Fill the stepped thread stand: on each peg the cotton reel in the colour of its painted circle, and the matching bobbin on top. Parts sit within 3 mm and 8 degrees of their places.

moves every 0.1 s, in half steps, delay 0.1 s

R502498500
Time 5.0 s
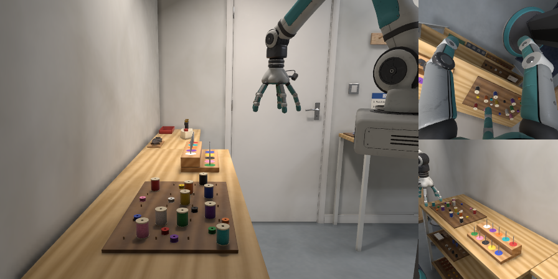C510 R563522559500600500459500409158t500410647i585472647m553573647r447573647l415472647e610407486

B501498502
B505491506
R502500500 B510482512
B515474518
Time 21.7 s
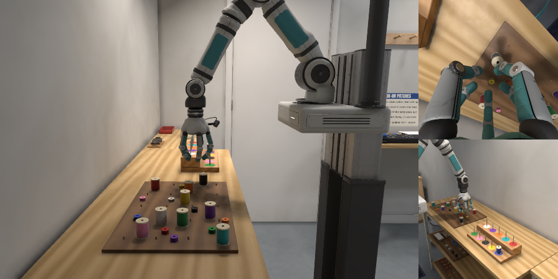C510 R487567539500600501469501405045t500470646i529491646m518525646r482525646l471490646e543420545

R487506398
R489508398
R489508398
R489506398
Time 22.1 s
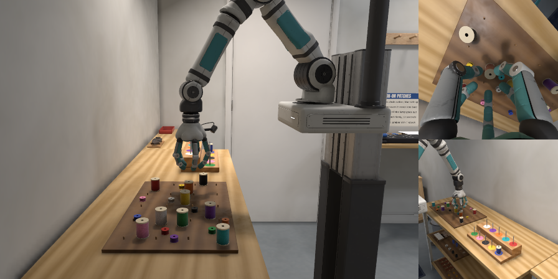C510 R484570516500600501469501405045t500470646i529491646m518525646r482525646l471490646e541424533

R490506400
R492514412
R492522430
R495526458
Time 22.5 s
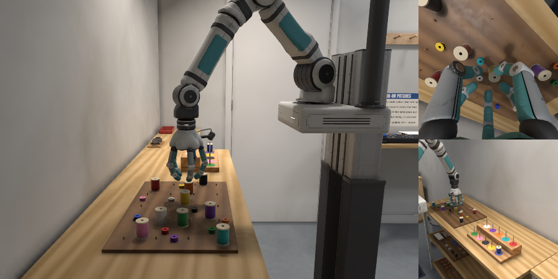C510 R482573496500600501469501405045t500470646i529491646m518525646r482525646l471490646e538430522

R500526484
R502516498
hold
hold
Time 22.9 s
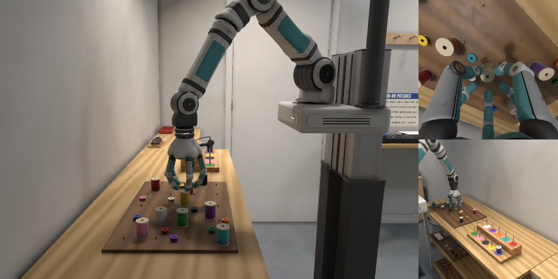C510 R481577493500600500469500405045t500470646i529491646m518525646r482525646l471490646e536433520

hold
hold
hold
R502498506
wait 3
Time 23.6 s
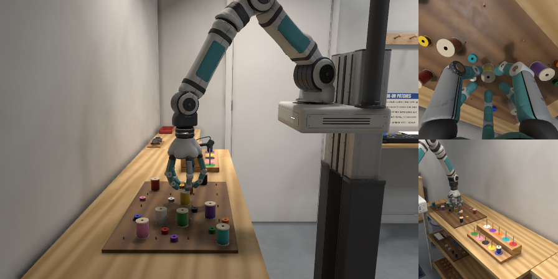C510 R481577494500600500469500405045t500470646i529491646m518525646r482525646l471490646e536432521

R502516502t500502500i498501500m499499500r501498500l502501500
R500534502t500504500i496501500m498497500r502497500l504502500
R500532502r502497500
R502518502t500504500i496501500m498497500r502497500l504502500
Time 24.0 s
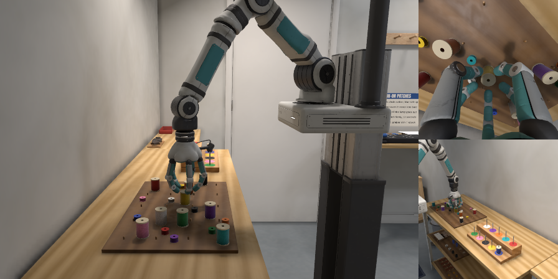C510 R481582494500600500469500405041t500472646i527491646m517524646r483523646l473491646e533436519

R502506502t500504500i496501500m498497500r502497500l504501500
Ri496501500m498497500r502497500l504501500
Rt500504500i496501500m498497500r503497500l505501500
R502494500t500504500i496502500m498497500r503496500l505501500
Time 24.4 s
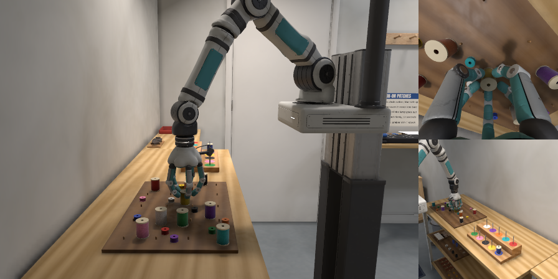C510 R481584494500600500469500405033t500477646i523492646m515521646r486520646l477493647e533437519

R502480502i496502500m498497500l505502500
R502460506i495502500m500501500r503496500l501500500
R505438522t500502499i496501498m498497498r502496498l504502498
R507428542t500506497i490503495m494492495r506492495l510504494
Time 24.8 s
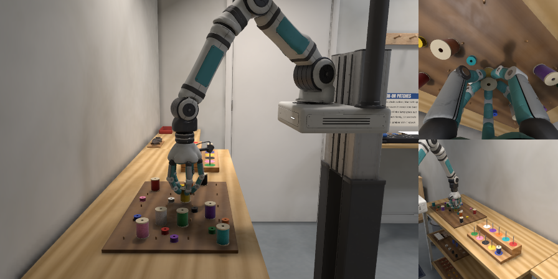C510 R481578494500600500469500405029t500479647i521494648m514520647r487518647l480493647e537431522

R512438570t500510495i485504491m491487492r509487491l516505491
R514458594
R515474606m492489494l514505492
R515486608
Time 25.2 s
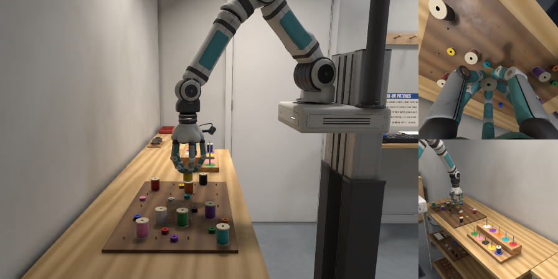C510 R484566511500600500469499405026t500480646i520494646m513518645r488517646l481493646e543422533

R517492608r508489493l514506492
R517492608
R517490608
R517490610
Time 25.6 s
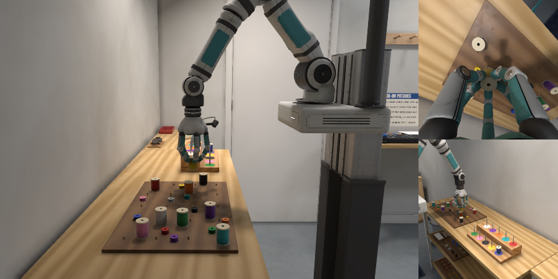C510 R486564535500600499469499405026t500480646i520494646m513518646r488517646l481493646e545418545

R517492610
R517492608
R517492608
R515492610
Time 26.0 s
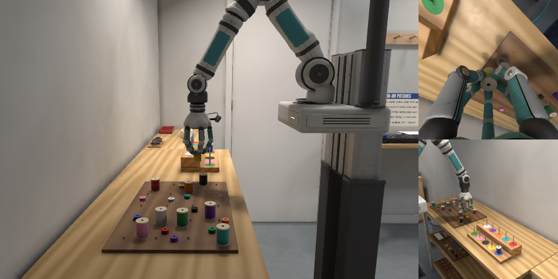C510 R490563559500600499469499405026t500480646i520494646m513518646r488517646l481493646e548417556

R515492610
R515492608
R517492608
R517492608
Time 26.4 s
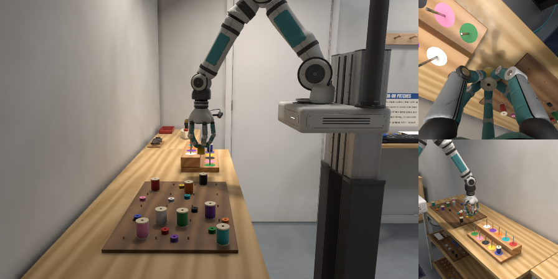C510 R492561584500600499469499405026t500480646i520494646m513518646r488517646l481493646e550417567

R515492608
R517492606
R517492606
R515490608
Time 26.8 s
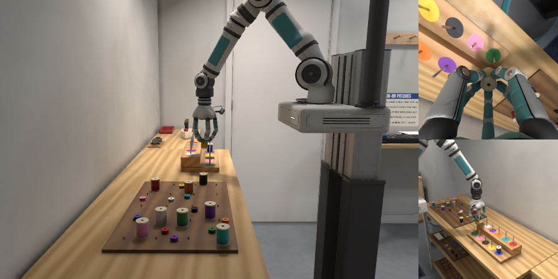C510 R495560608500600499469499405026t500480646i520494646m513518646r488517646l481493646e552419577

R517492608
R517492606
R515492606
R515492604
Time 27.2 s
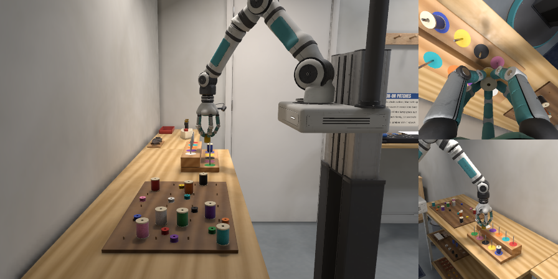C510 R498558632500600499469499405026t500480646i520494646m513518646r488517646l481493646e553423588

R516500592
R514510574
R507520546
R504524520
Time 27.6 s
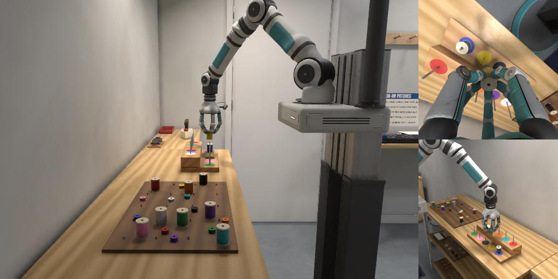C510 R501560651500600499469499405026t500480646i520494646m513518646r488517646l481493646e552430597

R502516504
hold
hold
hold
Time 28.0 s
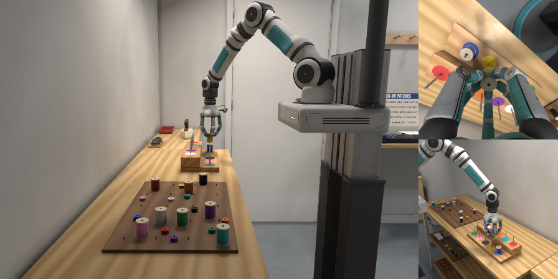C510 R501563652500600500469500405026t500480646i520494646m513518646r488517646l481493646e552431598

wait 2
R502498496
Rt500509495i485504492m492491495l513506493
R502496496
hold
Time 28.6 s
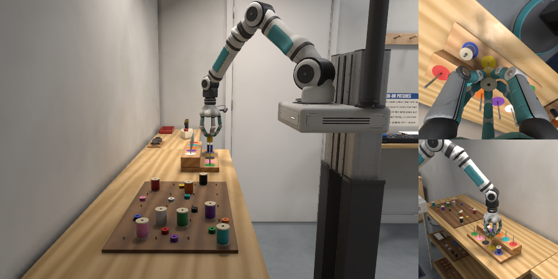C510 R501563652500600500469500405026t500480646i520494646m513518646r488517646l481494646e552431598

hold
hold
R504504498
R504510498
R502514498
